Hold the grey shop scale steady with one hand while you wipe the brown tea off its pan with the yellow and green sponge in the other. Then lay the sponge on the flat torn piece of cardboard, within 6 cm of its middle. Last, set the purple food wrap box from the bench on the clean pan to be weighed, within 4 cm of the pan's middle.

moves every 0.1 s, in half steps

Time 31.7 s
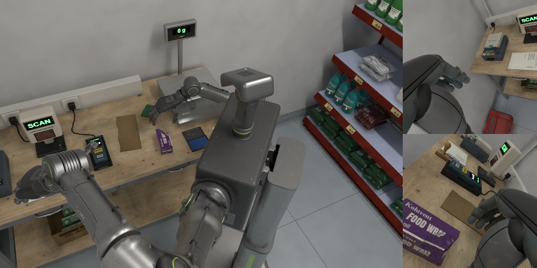C549 R466806534486599498405486473086t518504648i525608649m505607649r485609645l468611628e573793555 L413693358500600500594500466114t518513647i525376648m505376649r485375645l467377622e496638285

R505496408479496494500
R503498402477494493500
R501500419479494494500
R499502439483494495500
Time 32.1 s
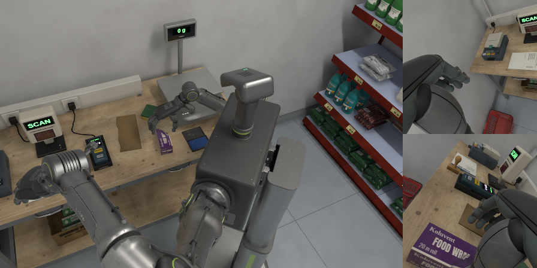C549 R466806519489598486405486472086t518504648i525608649m505607649r485609645l468611628e567801546 L413693358500600500594500466114t518513647i525376648m505376649r485375645l467377622e496638285

R499500464
hold
hold
hold
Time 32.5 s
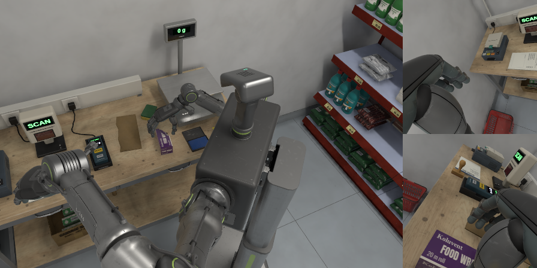C549 R466806516490598483405486472086t518504648i525608649m505607649r485609645l468611628e565803542 L413693358500600500594500466114t518513647i525376648m505376649r485375645l467377622e496638285

hold
R503504500
R503512500
R503524500
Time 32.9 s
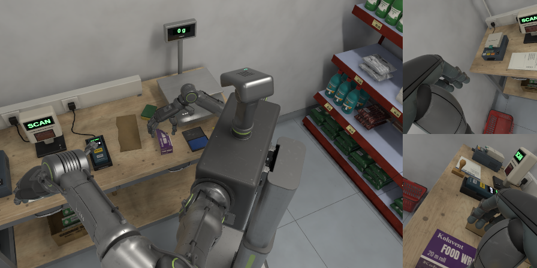C549 R466807516490598483405486472086t518504648i525608649m505607649r485609645l468611628e565804542 L413693358500600500594500466114t518513647i525376648m505376649r485375645l467377622e496638285

R500536500500498500500
R500546500
R500554500
R500554500500498500500
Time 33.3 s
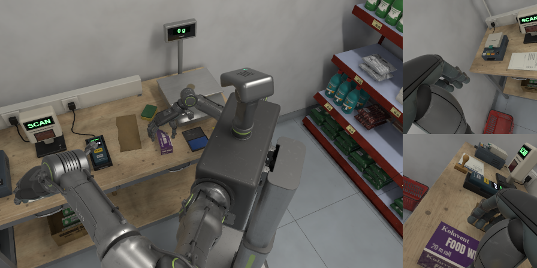C549 R465815516491598483405486471086t518504648i525608649m505607649r485609645l468611628e567807537 L413693358500600500594500466114t518513647i525376648m505376649r485375645l467377622e496638285

R500550503
R501540502
R501528502
R503516500
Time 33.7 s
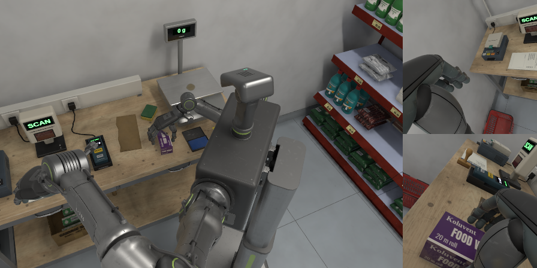C549 R465821516491598483406486470086t518504648i525608649m505607649r485609645l468611628e569809532 L413693358500600500594500466114t518513647i525376648m505376649r485375645l467377622e496638285

hold
hold
hold
hold
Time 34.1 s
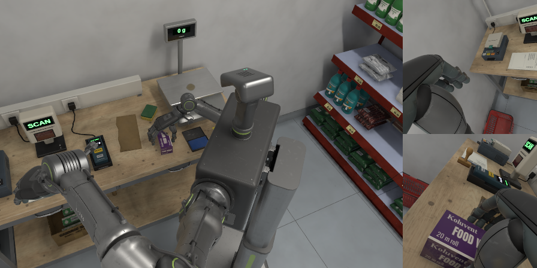C549 R465822516491598483406486470086t518504648i525608649m505607649r485609645l468611628e569809531 L413693358500600500594500466114t518513647i525376648m505376649r485375645l467377622e496638285

Rt500502500i500497500m500496500r500497500l500492502
Rt500505500i500494500m500493500r500493500l500489502
Rt500509500i500491500m500490500r500490500l500487501
Rt500510500i500490500m500490500r500489500l500489500
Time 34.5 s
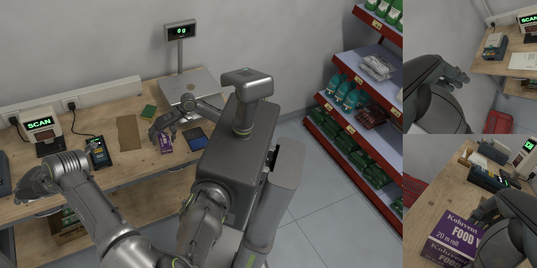C549 R465822516491598483406486470071t518510648i525600649m505599649r485600645l468597630e569809531 L413693358500600500594500466114t518513647i525376648m505376649r485375645l467377622e496638285

Rt500510500i500489500m500489500r500489500l500490500
Rt500497500i500489500m500489500r500490500l500496500
Rt500499500i500498500m500498500r500494500
Rt500508499i500499500m500502500
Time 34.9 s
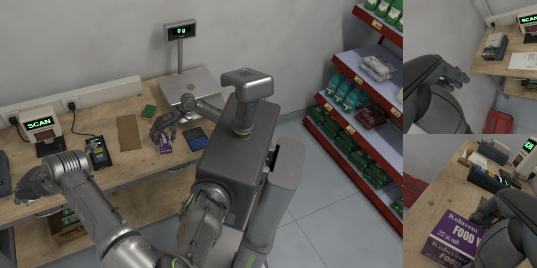C549 R465822516491598483406486470060t518512648i525591649m505590649r485589645l468591630e569809531 L413693358500600500594500466114t518513647i525376648m505376649r485375645l467377622e496638285

Rt501518498i500496499m500500499
Rt501524496i500490498m500495498r500497499
R500494500t500520497i500488498m500494499
R500488500t500521497i500486498m500492499r500496499
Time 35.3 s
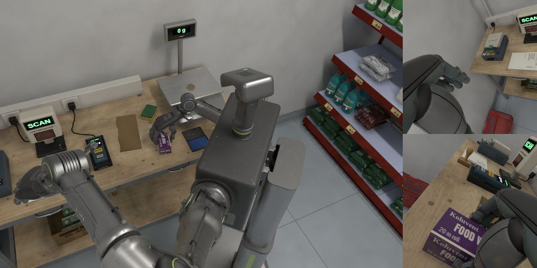C549 R465822516491598483406486470055t519518648i525591649m505590648r485589644l468591630e569809531 L413693358500600500594500466114t518513647i525376648m505376649r485375645l467377622e496638285

R503480500500498500500t500521497
R509472498500496500500
R517468496500490500500t500522496m500494499
R526470494500480500500
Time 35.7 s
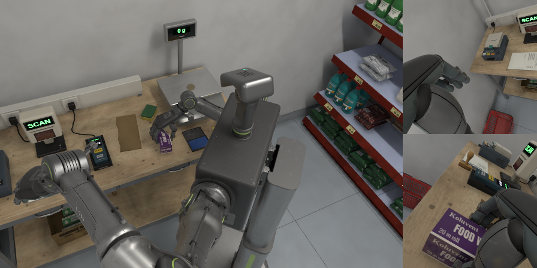C549 R466818516491598483406486468054t519517648i525590649m505589649r485589644l468591630e569808534 L413693358500600500594500466114t518513647i525376648m505376649r485375645l467377622e496638285

R536478494500472500500
R545488492500468500500
R545500492500468500500
R538510493498474501500
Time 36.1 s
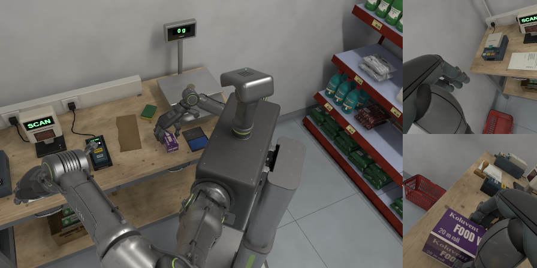C549 R473816514494598482413486452054t518517648i525590649m505589649r485589644l468591630e572804540 L413693358500600500594500466114t518513647i525376648m505376649r485375645l467377622e496638285

R526518494497482500500
R516524497499490498500
R509524498
R504520499500498500500
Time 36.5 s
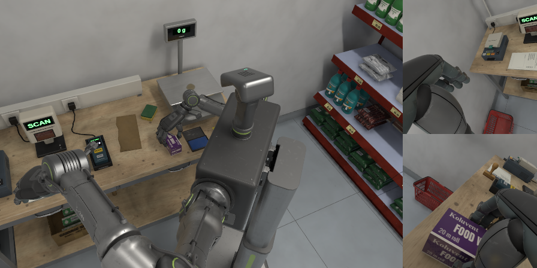C549 R475820514496598481416486447054t518517648i525590649m505589649r485589644l468591630e574804539 L413693358500600500594500466114t518513647i525376648m505376649r485375645l467377622e496638285

R503514500
hold
hold
hold
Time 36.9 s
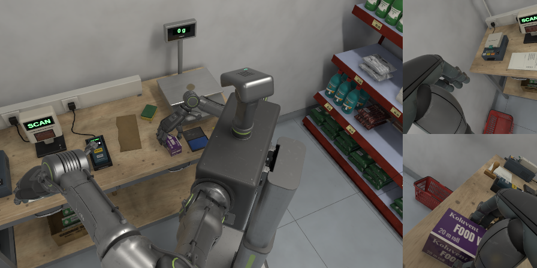C549 R475822514496598481417486447054t518517648i525590649m505589649r485589644l468591630e575805538 L413693358500600500594500466114t518513647i525376648m505376649r485375645l467377622e496638285

hold
R502498499t500511499i500494499m500497499r500498500
Rt500499500i500499500m500499500r500499500
Ri500501500m500501500r500501500l500501500
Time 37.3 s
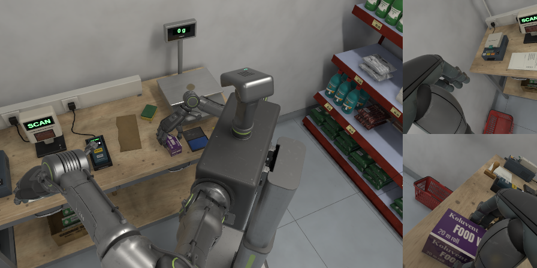C549 R475822514496598481417486447057t518515648i525590649m505589649r485589644l468591630e575805537 L413693358500600500594500466114t518513647i525376648m505376649r485375645l467377622e496638285

hold
Rt500501500i500501500m500502500r500502500l500502500
Rt500500499i500501500r500502500l500502500
Rt500496500i500506500m500505500r500505500l500506500
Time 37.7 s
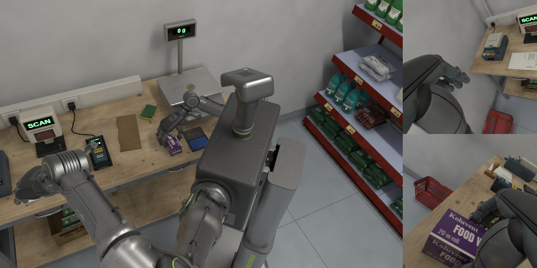C549 R475822514496598481417486447060t518514648i525592649m505592649r485591644l467593630e575805537 L413693358500600500594500466114t518513647i525376648m505376649r485375645l467377622e496638285

Rt500493500i500509500m500509500r500510500l500509500
Rt500491500i500511500m500511500r500513500l500512500
Rt500491500i500510500m500512500r500513500l500509499
Rt500491500i500510500m500511500r500511500l501507498
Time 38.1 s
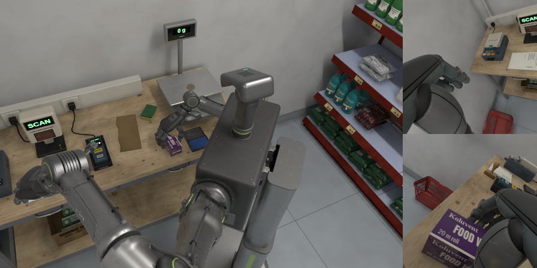C549 R475822514496598481417486447084t518504648i525606649m504606649r485606645l467607630e574805537 L413693358500600500594500466114t518513647i525376648m505376649r485375645l467377622e496638285

Rt500491500i500510500m500511500r500511500l500509497
Rt500490500i500511500m500511500r500511500l500510496
Rt500490500i500509500m500511500r500510500l499510496
Ri500508500m500508500r500508500l499507496
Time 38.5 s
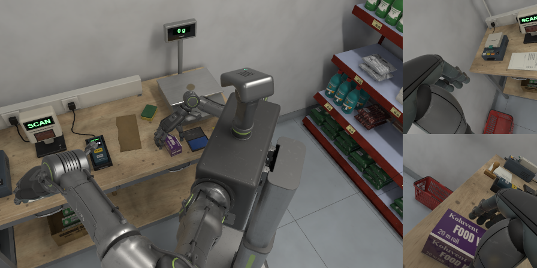C549 R475822514496598481417486447112t518491648i526620649m504620649r485620645l467619625e574805537 L413693358500600500594500466114t518513647i525376648m505376649r485375645l467377622e496638285

hold
hold
hold
R503492500
